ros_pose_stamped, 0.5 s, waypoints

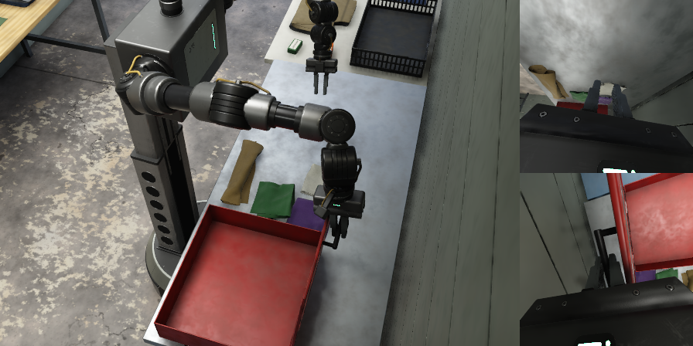R 691 -438 454, 14 -16 -98, -99 -6 -14, 11. L 424 335 170, 16 -49 -86, 99 10 12, 22. Base. Camera 798 -1168 1545, -25 59 -77, 93 36 -3
right_pose: {position: {x: 0.6910, y: -0.4382, z: 0.4540}, orientation: {x: 0.720, y: -0.685, z: 0.109, w: 0.010}}
right_gripper: {position: 0.0115}
left_pose: {position: {x: 0.4245, y: 0.3348, z: 0.1704}, orientation: {x: 0.657, y: 0.705, z: -0.130, w: 0.232}}
left_gripper: {position: 0.0220}
base: {forward: 0.0000, left: 0.0000, turn_left: 0.000}

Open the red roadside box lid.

right_pose: {position: {x: 0.6941, y: -0.4380, z: 0.4548}, orientation: {x: 0.720, y: -0.685, z: 0.109, w: 0.010}}
right_gripper: {position: 0.0270}
left_pose: {position: {x: 0.4245, y: 0.3347, z: 0.1704}, orientation: {x: 0.657, y: 0.705, z: -0.130, w: 0.232}}
